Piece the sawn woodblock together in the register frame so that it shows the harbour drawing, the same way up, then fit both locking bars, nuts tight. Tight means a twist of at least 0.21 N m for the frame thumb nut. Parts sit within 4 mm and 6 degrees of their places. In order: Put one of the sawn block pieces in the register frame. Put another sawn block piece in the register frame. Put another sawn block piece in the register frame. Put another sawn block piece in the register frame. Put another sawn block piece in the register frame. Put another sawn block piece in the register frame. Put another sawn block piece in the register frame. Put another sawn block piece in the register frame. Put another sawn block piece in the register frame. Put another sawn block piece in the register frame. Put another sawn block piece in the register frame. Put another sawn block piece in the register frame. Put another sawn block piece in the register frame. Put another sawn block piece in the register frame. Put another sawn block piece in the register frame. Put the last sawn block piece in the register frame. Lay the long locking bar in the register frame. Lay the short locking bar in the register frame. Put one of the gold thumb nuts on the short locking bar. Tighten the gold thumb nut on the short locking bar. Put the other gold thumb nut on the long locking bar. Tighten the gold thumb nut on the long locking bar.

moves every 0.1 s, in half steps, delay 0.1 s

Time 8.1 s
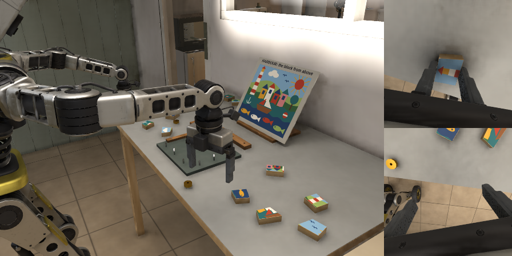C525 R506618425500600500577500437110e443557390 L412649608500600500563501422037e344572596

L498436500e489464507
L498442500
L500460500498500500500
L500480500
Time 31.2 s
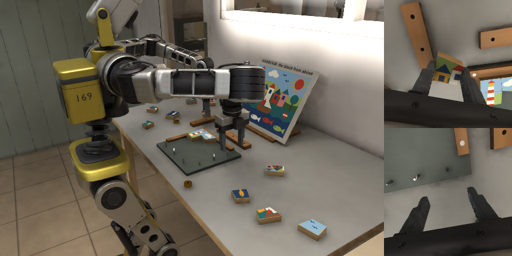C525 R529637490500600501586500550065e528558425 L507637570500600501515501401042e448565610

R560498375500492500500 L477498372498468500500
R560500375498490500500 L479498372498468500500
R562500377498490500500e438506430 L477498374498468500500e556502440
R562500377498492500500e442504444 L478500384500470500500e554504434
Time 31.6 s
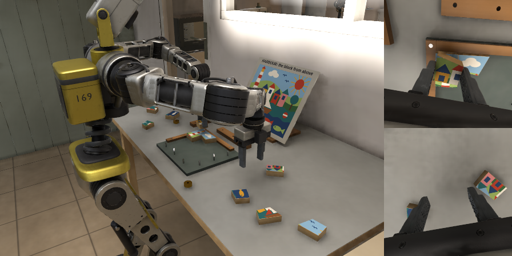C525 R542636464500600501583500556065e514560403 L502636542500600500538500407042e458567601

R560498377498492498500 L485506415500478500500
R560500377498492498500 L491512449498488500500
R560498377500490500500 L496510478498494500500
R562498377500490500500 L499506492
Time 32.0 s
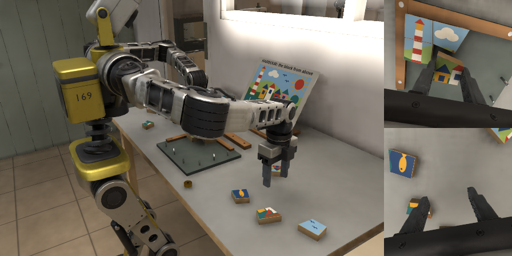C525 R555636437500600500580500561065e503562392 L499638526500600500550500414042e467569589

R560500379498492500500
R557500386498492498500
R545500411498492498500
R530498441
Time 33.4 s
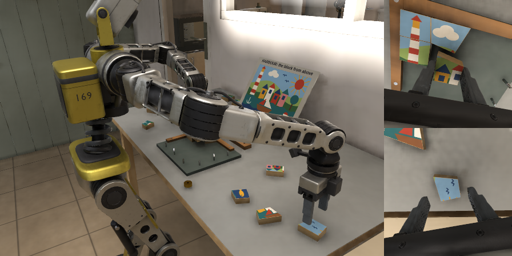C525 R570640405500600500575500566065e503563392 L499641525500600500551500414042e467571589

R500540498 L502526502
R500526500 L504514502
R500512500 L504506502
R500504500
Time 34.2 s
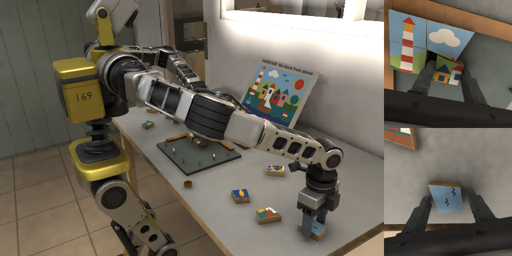C525 R570650405500600500575500566044e506564394 L499647526500600500551500414046e467575588

hold
L500498500502500502500
L502494500513500507500
L502490500522500514500
L500490498524500516500
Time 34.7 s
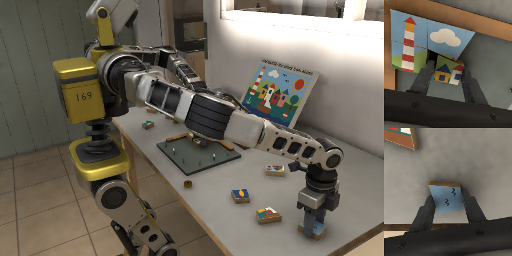C525 R570650405500600500575500566044e506564394 L499647526498600504551504414046e468574586

L498490498521500512500
L494494501513500507500
L492498501e504488496
Re504494502 L493500509e499490508
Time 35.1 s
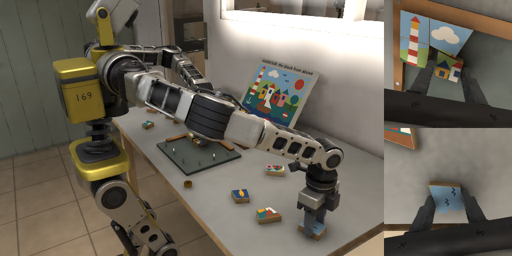C525 R570650405500600500575500566044e506564394 L499645526489598518549521416046e473572578

L493500513
L495500515
L497500512
L499500508
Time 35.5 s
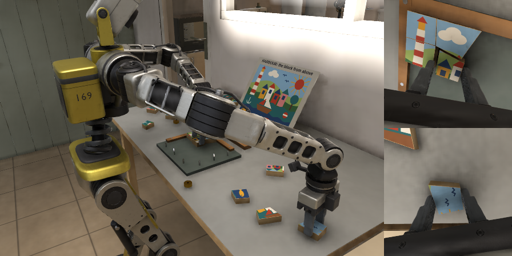C525 R570650405500600500575500566044e506563395 L497645528489598518550521416046e472571580

L498500504
hold
hold
hold
L500492500
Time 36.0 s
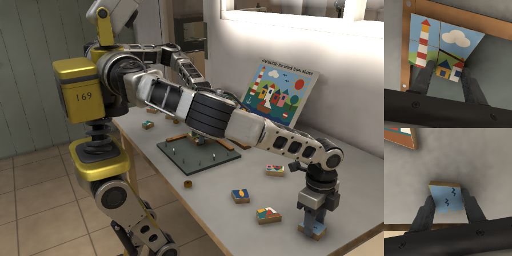C525 R570650405500600500575500566044e506563395 L497645529489598518550521416046e472571581

L502484496
L499480490493500495500
L494482483483500490500
L489490473468500481500
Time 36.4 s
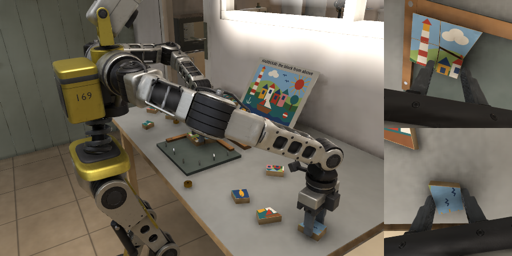C525 R570650405500600500575500566044e506563395 L497642528491598516550519415046e471569581

L486498463457500476500
L488504463459500476500
L491508471468500481500
L494516483483500490500
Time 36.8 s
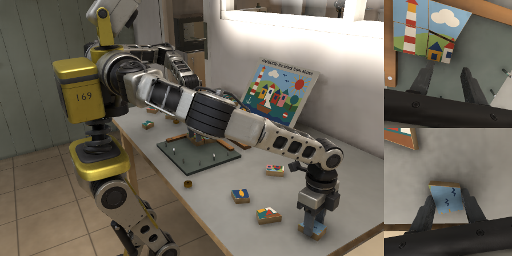C525 R570650405500600500575500566044e506563395 L495641521506599490550488414046e464573592

L497524494494500497500
L502518502
L507506505
L507500505
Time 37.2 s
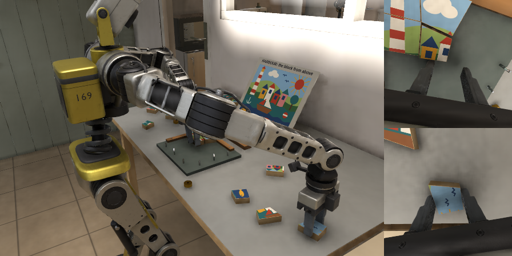C525 R570650405500600500575500566044e506563395 L494645519511598482549479416046e461577595

L504500504
hold
hold
hold
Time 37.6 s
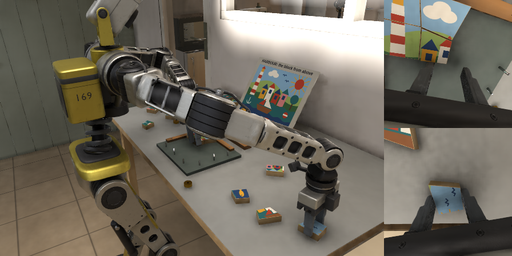C525 R570650405500600500575500566044e506563395 L495645520511598482550479416046e461577595

hold
R500476500 L500492498
R497452506 L498482500
R485438532 L499466514502496500500e497470512
R470442561500502500500 L506458536502490500500
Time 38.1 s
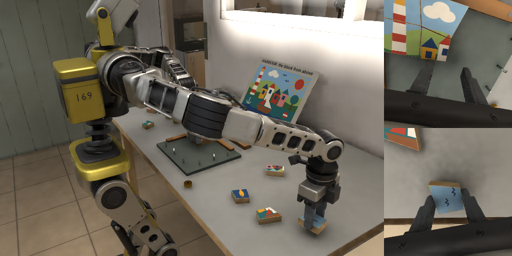C525 R570643406500600500575500566044e504563393 L495642520511598482550479416046e461576595

R455462593500504500500 L514470575506482497500
R445486612500506500500 L520488613510472497516
R440498621500506502500 L524498632510468497500
R440500623500506502500 L526500636510466499500
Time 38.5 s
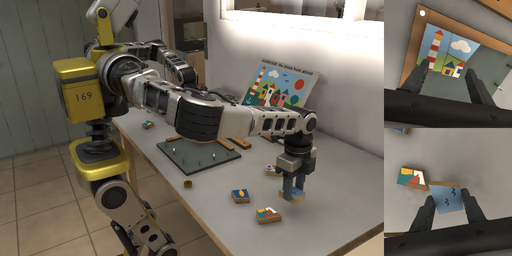C525 R560636427501600500577500564044e500563390 L498637538515598489562482424062e455570603

R440498623 L524500636512466499500e444484542
R440498621500506500500 L524500636514466499500e449480535
R440500621e551486545 L522500636512468499500e458484526
R440500623502506502500e558480556 L522500636512468501500
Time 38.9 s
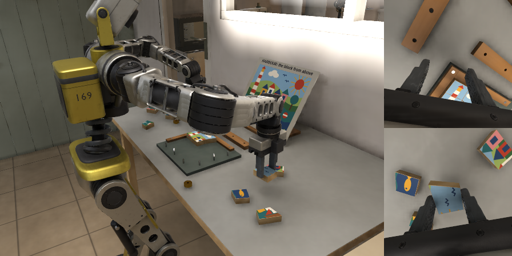C525 R547636453501600499579500561044e507562395 L503637568517598501579487441062e443567613

R440498623502506502500 L522500634512466501500
R440498621500506502500 L522500634512466503500
R440500621500506500500 L522498634512466503500
R440498623502506500500 L520498635512466503500
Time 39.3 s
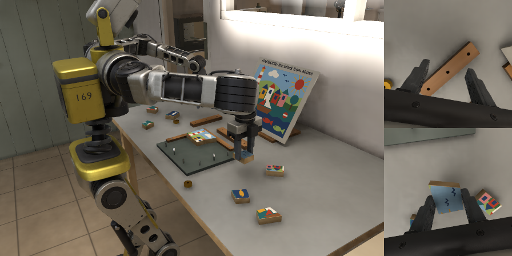C525 R534636480500600499581500558044e520558410 L508637597514598513592492461062e436566617

R440498623502506500500e548496618 L520500635512466503500e508498495
R442498621502506500500e539494625 L520500633512468503500e523498490
R442498619500506500500e527498628 L521498630511468505500e534506480
R445500612500506502500e514506621 L518498621511470505500e545506473
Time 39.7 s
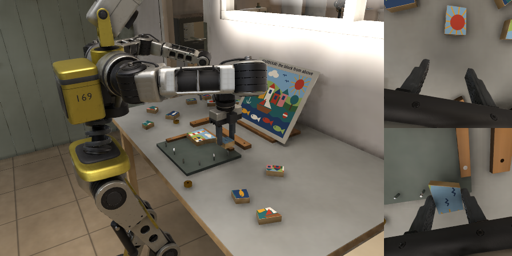C525 R521635506500600500584500554044e531557435 L512637626506597524599497485062e438566616

R458508585e505510592 L515500591508478503500e540508474
R475512551502502500500 L512498559506486501500
R488508523 L507500527
R497504508 L505500508502498500500
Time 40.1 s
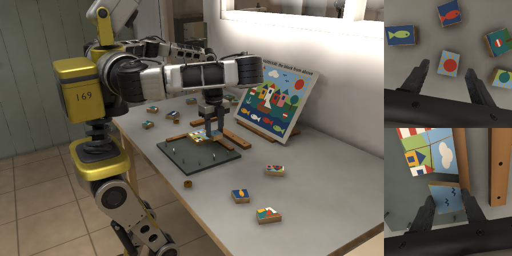C525 R513637522500600500585500552044e533559456 L515636644500596529600500500062e446567611

L502500502
hold
R500500500
hold
R500502500 L500504498
R500516500 L502522498
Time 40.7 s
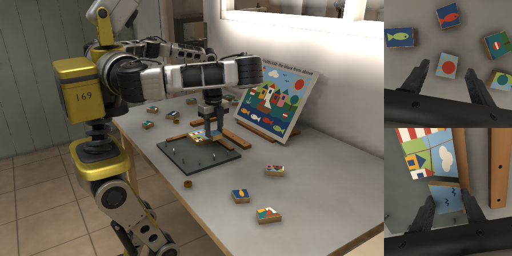C525 R513637522500600500585500552044e533559457 L515637644500596529600500500062e447568610

R498530500 L504540498
R498536502 L504552496
R500534502 L504550498
R502524502 L502540500
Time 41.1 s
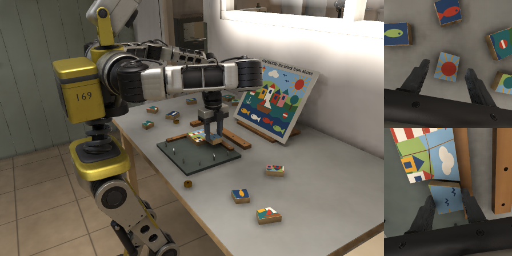C525 R513643523500600500585500552044e533562458 L516644644500596529600500500062e449572608

R502514502 L500524500
R500508504 L500512500
L500506500
hold
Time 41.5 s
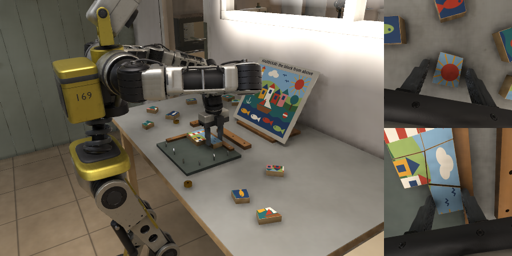C525 R513647523500600500585500552044e533565459 L516650644500596529600500500062e451576606

hold
R500500500500500500503 L500500500500500500478
hold
hold
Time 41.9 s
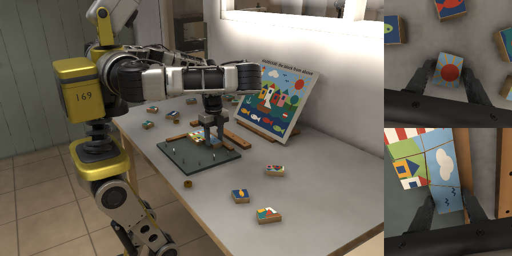C525 R513647523500600500585500552047e533565459 L516650644500596529600500500041e451576606

hold
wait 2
R500492500 L500474498
R502480498500502500500 L501450494500504500500
R509460489500506500500 L501436468500520500500
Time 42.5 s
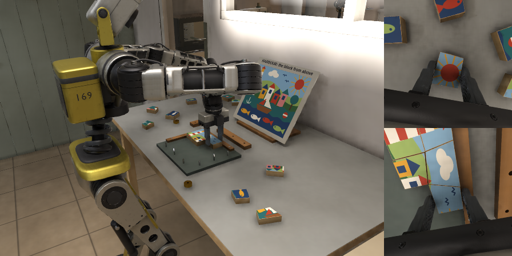C525 R513646523500600500585500552047e533564459 L516647643500596529600500500041e450575607

R524448475500510500500 L501442432500538500500e457450535
R555460446500524500500 L503464395500558500500
R582482419500536500530 L507488369500572500500
R597496404500542500500 L506500359500578502500
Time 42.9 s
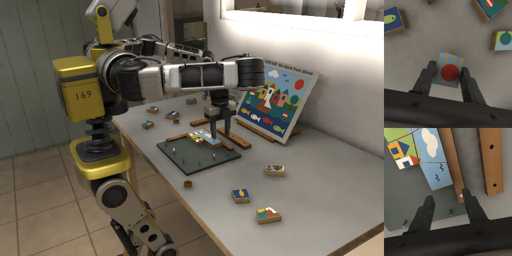C525 R522637515500600500592500540047e533559450 L517637626510595528594500467041e442566613

R598498401500544500500 L505498357500578502500e498492502
R598498401500546500500e477496412 L505500357498580500500e508490497
R598498401498544500500 L505500355498580500500e519492490
R599498405498542500500 L503498355498578500500
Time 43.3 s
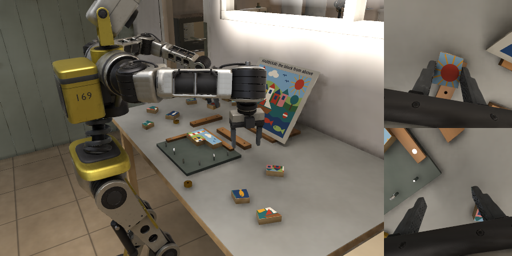C525 R543636494500600501600500508077e529559429 L518637596524595518560500420041e441564614

R591500410500540500500 L503500355500578500500
R569500431500532500500 L503500355500580500500
R545500453500520498500 L501500355498580502500e549498465
R522500478498510498500 L499500355498578502500
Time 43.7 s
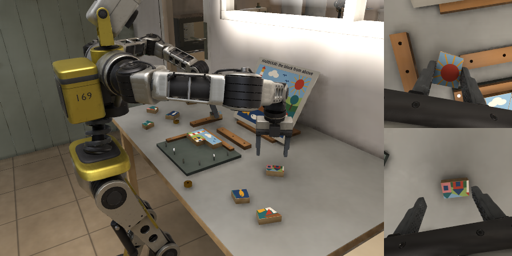C525 R560636477499600501598501482077e525559418 L518637564530595502505500400041e448565610

R509500493 L499498355500578500500
R502500500 L497498356500578500500
R500500500500500500500 L497498358498578500500e558510434
L498500365498574500500e555508428
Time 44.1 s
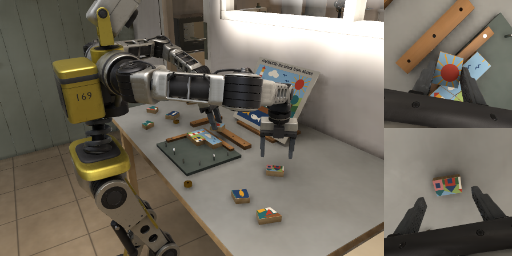C525 R562636475500600500598500480077e524560417 L518636533525596486449500414041e460565599

L498500382500566500500e547510429
L497506416500546500500e532512444
L497512450498528500500e517512468
L500510480
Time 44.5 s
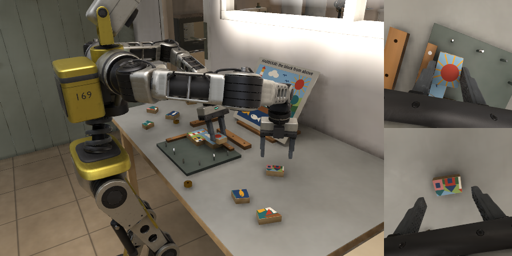C525 R562636475500600500598500479077e525559417 L517637511517596476418500442041e470567584

L501504494500504498500
hold
L500500500
L500500500
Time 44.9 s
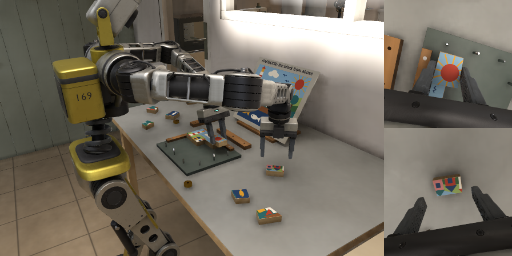C525 R562636475500600500598500479077e524560417 L517638509516596475416500445041e471569582

hold
R500504500 L500502500
R500522500 L500516502
R500540498 L500530504
R500552498 L500536502
R500552500 L500534500
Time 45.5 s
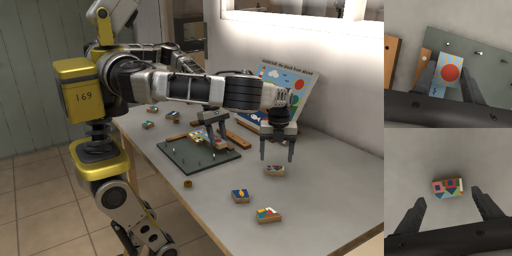C525 R562641475500600500598500479077e525561418 L517642510516596475416500445041e471571582

R500540500 L500524500
R500524500 L500514502
R500512500 L500506502
R500504500500502500478 L500504502500500500503
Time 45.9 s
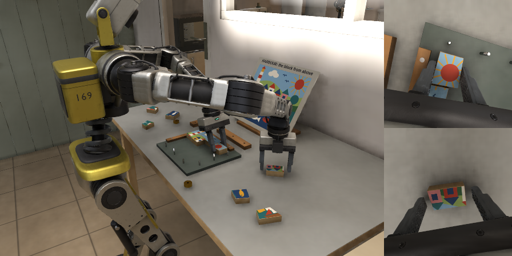C525 R562649475500600500598500479077e526564420 L517647510516596475416500445041e471574581

R500502500
hold
hold
L500500500504500502500
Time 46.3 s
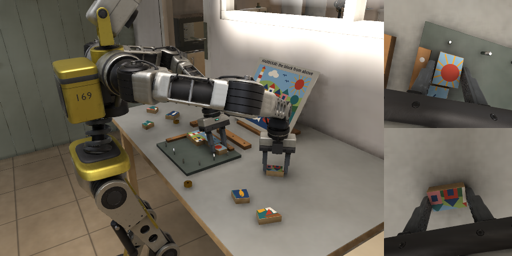C525 R562650475500600500598500479057e526565420 L517647510516596475416500445044e471574582

L500496500520498500500
L500490500540496496500
L500486500548494497500
L500488500546492499500
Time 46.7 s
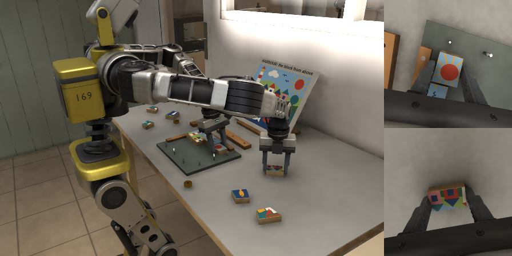C525 R562650475500600500598500479057e526565420 L517646510518598495417512445044e474570575

L500494502528490501500
L502498504510490501500
L509500509e502496496
Re500494500 L513502509500498500500e500494500
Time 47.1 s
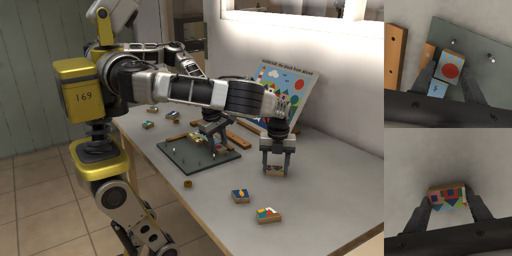C525 R562650475500600500598500479057e526565420 L518645511517598513421521442044e477567564

L513500509
L509500507
L507500505
hold
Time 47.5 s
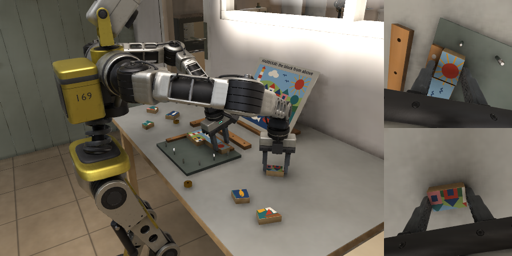C525 R562650475500600500598500479057e526564420 L520645513517598513421521442044e477566564

hold
hold
L500492498
R500496500 L496482498
R500476500 L487466507498504500500
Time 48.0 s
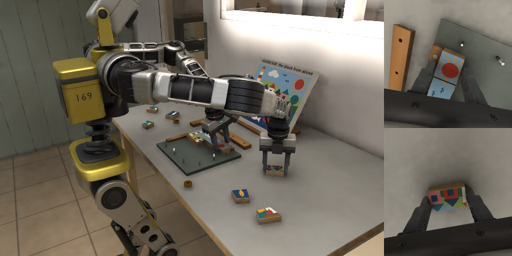C525 R562650475500600500598500479057e526564420 L520644512517598513421521442044e477566564

R498452502502496500500 L474458521496510500500
R481440514502476500500 L448470544494524501500
R461440528500452500500 L422488566490538501519
R440462544498428500500 L406498580488544503500e436480625
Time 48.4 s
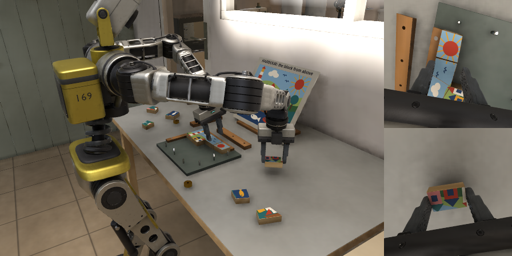C525 R559640476500600501600500491057e525561418 L512637519518598507415519452044e475561574

R429486552500414500500 L400500583486544503500e422480621
R423498554500406500500 L400500581486546505500
R421500554500406500500 L400502581489546507500
R421500554500406500500 L398502583489546507500
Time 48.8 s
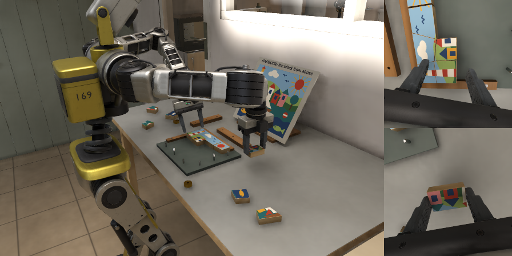C525 R544637487500600500585500553057e526559420 L491637537516598492403514481063e458557601

R423498554500406500500e517490547 L398500585489546509500
R423498556500406502500 L398500585491546509500
R421498556500406502500 L398500585491544511500
R421500554500406500500 L396502585491544511500
